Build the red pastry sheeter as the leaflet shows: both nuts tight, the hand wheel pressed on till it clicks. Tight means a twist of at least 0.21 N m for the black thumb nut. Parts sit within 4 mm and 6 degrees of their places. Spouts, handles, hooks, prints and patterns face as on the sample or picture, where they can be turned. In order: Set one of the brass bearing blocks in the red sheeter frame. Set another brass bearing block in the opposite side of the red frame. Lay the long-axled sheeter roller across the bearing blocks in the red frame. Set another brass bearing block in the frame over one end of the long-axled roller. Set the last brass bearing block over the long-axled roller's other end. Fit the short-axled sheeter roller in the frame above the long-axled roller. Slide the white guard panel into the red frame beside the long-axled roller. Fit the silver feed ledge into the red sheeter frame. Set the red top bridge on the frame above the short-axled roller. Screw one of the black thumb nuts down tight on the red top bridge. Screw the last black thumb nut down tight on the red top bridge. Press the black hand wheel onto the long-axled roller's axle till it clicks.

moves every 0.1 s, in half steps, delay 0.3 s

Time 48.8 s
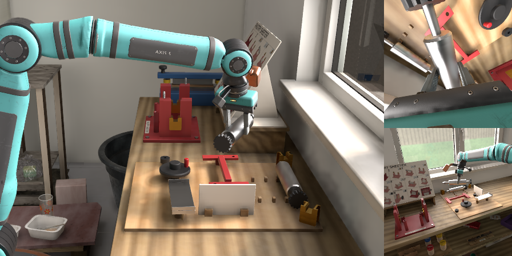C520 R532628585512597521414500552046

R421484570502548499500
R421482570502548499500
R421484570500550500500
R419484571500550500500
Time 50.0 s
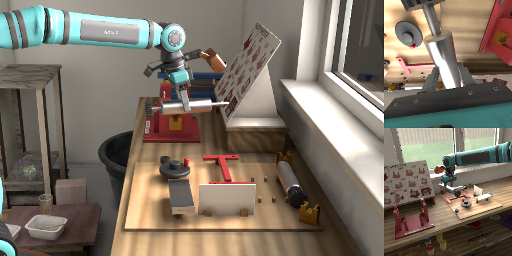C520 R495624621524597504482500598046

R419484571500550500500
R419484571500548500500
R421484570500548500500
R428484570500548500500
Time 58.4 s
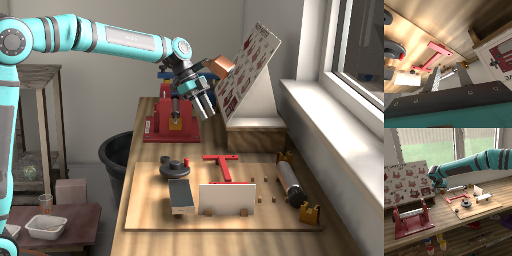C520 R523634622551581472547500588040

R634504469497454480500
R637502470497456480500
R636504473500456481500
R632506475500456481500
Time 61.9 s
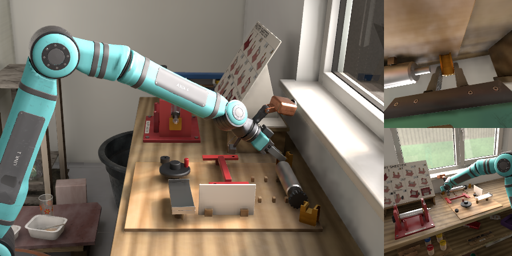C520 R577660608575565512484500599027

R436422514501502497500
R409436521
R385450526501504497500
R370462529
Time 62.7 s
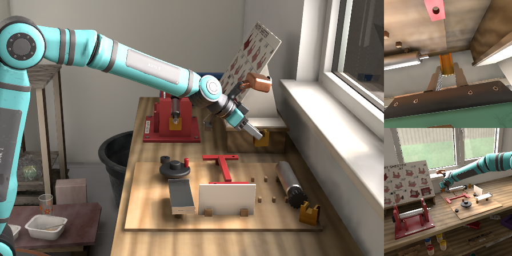C520 R552643614576564510486500599027

R379458556501504502500
R385454561501504502500
R392448569502504499500
R399446576502504499500
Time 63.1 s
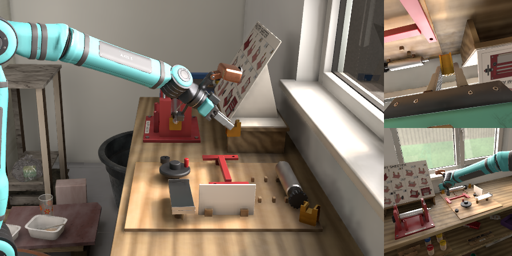C520 R531637622576564508489500599027

R406442584
R411438592500504500500
R416432596500504500500
R419430601500504500500
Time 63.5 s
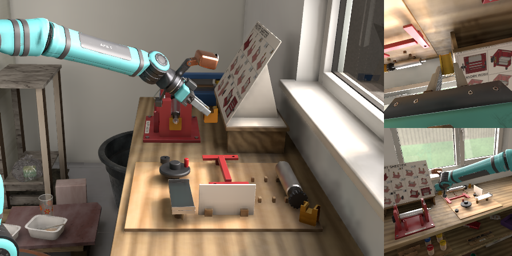C520 R514629635577564507492500600027

R420430603
R422434602500502500500
R428450593500504500500
R437472581
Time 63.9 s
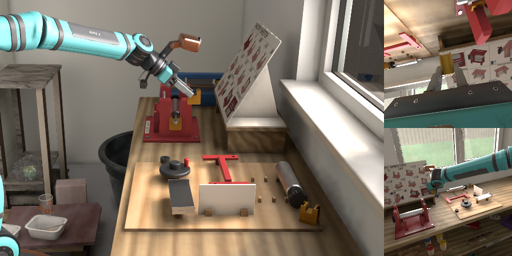C520 R501618652577564504494500600027

R453508562
R467534542502502499500
R481544523
R488538512
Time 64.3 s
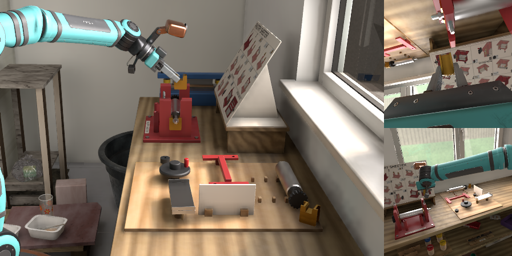C520 R489614667577564503496500600027

R493524504
hold
hold
hold
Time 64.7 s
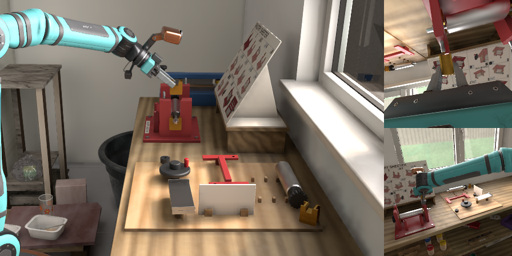C520 R488621669577564503496500600027

R499506498
R497514499
R497518499499500498500
R497518499
R496518498
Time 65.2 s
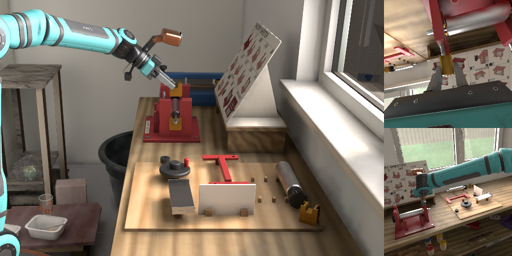C520 R488622669577564503497500600027

R497522499
R497530499
R497540499
R496548498
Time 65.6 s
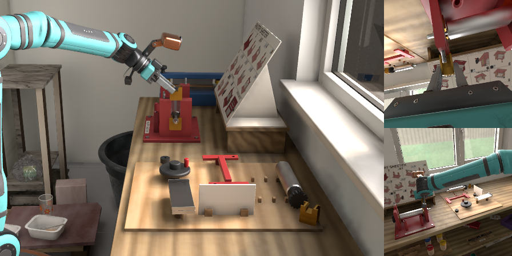C520 R488626669577564503497500600027

R496552498
R497546499
R497540499
R497528499
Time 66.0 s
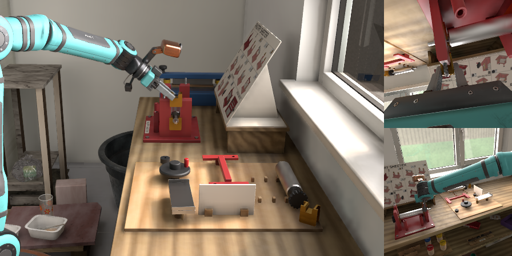C520 R488633669577564503497500600027

R497518499
R497508499
hold
hold
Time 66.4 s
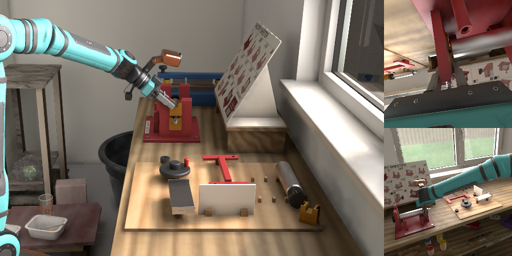C520 R488640670577564503497500600027

R499498498500500500510
R499498498500500500508
hold
hold
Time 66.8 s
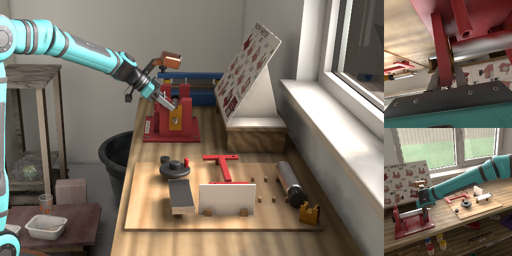C520 R488641670577564503496500600032

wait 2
R497476499
R497454499
R496424498
R500410493
R513418476500502500500
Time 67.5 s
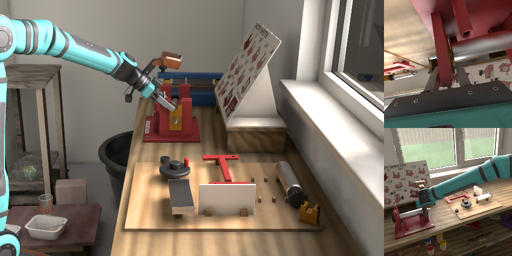C520 R488640670577564503497500600035

R528440454500506500500
R547472424500508500500
R562498403501512497500
R570512389501512497500
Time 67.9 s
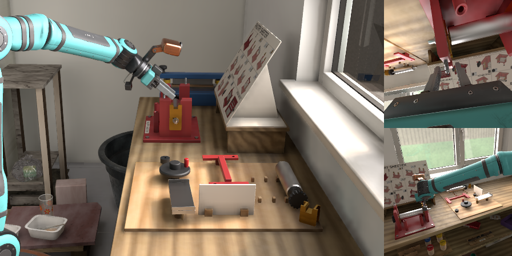C520 R489627667577564502497500600035

R574518384501514497500
R574518384499514498500
R574520384499514498500
R574520384499514498500
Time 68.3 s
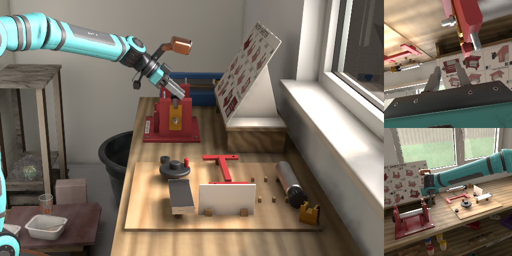C520 R500626652577564498503500600035

R573520382499514498500
R575520381499514498500
R576520383499514498500
R576520383499514498500
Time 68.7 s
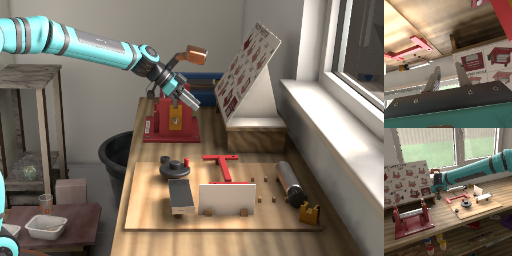C520 R512630632577563491511500599035

R574520384499514498500
R574520384499514498500
R573518382499514498500
R573518382501514497500
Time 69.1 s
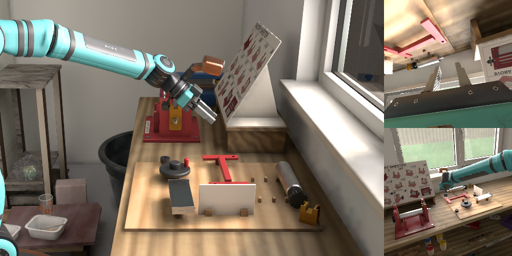C520 R525634612576563485519500598035

R573518382501514497500
R574520384499514498500
R574520384498514497500
R574518384498514497500
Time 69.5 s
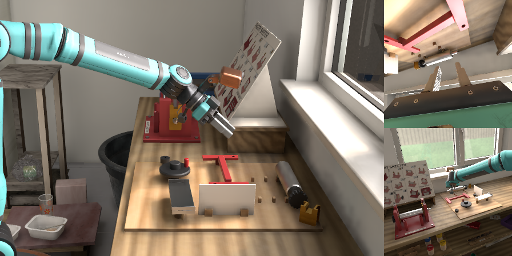C520 R539638590575562479528499596035

R574520384499514498500
R574518384499514498500
R574520384499514498500
R574518384499514498500
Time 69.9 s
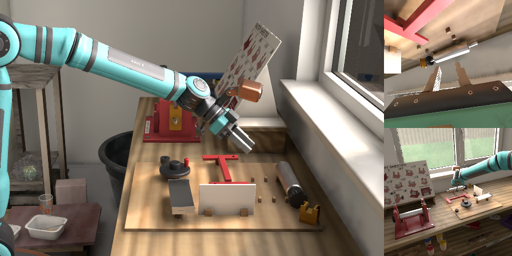C520 R550642572574562473534500594035

R574520384499514498500
R574518384499514498500
R574520384499514498500
R568516390498514497500
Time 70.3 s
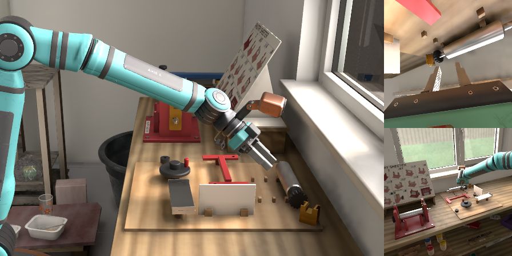C520 R563645553572562467541500591035

R561514401498512497500
R545510425499510498500
R531506448
R515502472
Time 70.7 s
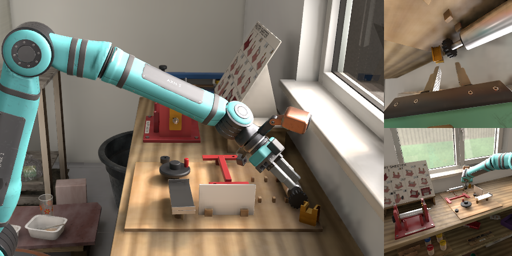C520 R577650531569561461549500587035

R506498487499502498500
hold
hold
hold
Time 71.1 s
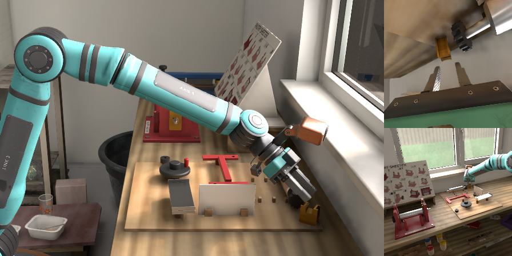C520 R581651525568561459552500586035

R502508496501500502500
R506518494502498503500
R506528494
R504534495502498503500
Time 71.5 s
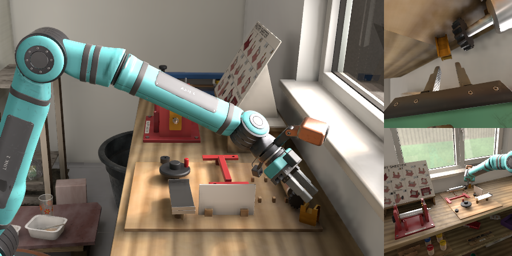C520 R581651524568560458552500585035

R501534497
R499532498
R497526499
R497518499
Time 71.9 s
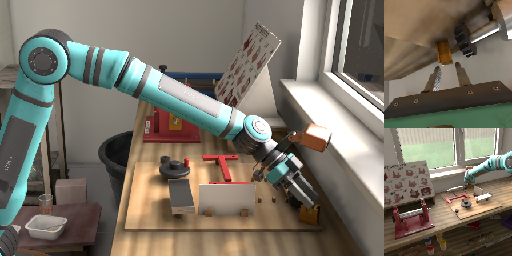C520 R582656524567562460551500586035

R497510499
hold
hold
R499498498500500500465
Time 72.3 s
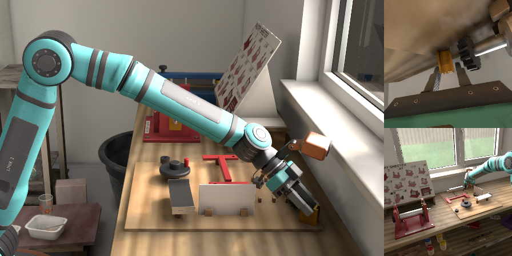C520 R582661524567562460551500586035

hold
hold
hold
hold
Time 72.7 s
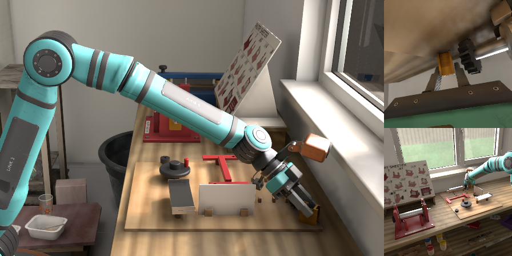C520 R582661524567562460551500586028

hold
R497476499
R497456502
R492428510
R487412517
R481410530501498497500
R475416543499496498500
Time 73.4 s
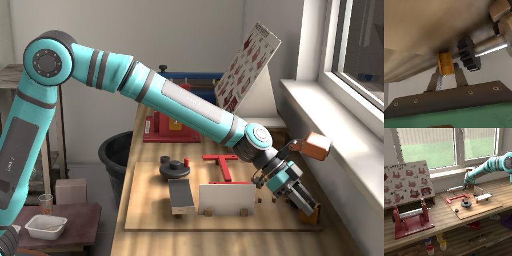C520 R582658524567563460551500586028

R466430563499494498500
R458440580500492500500
R449454600502490499500
R441466614502490499500
